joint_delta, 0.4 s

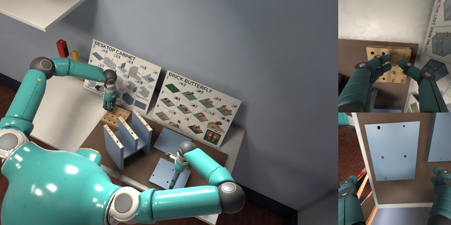R joints 117 91 -123 127 -87 59 -128, 355 -327 100, 0 0 -100, 100 1 0, 126, tips 0 -87 138, 12 86 139, -12 86 139. L joints 111 46 -112 80 -66 61 48, 545 152 86, 0 0 -100, 100 1 0, 13, tips 0 16 145, 12 -15 147, -12 -14 146. Torso joints 468. Base. Camera -193 -351 1284, 58 14 -80, 41 -90 13

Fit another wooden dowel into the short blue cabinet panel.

R499499500500500500500500t500500500i500499500m500500500 L489494499496494491497501t500500500i500500500m500500500 B500500500
